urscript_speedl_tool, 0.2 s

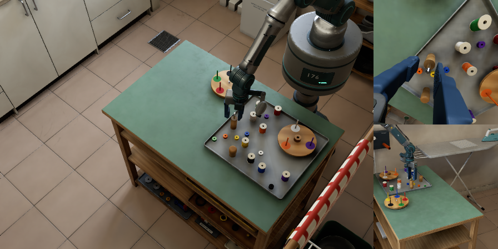R 170 1416 1046, 1 100 1, 97 -1 -23, 38. Base. Camera 2331, -3 81 58, 100 4 0

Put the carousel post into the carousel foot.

speedl(in_tool([0.000, 0.000, 0.097, 0.00, 0.00, 0.00]), a=5)
rq_move(149)
set_base([0.000, 0.000, 0.00])
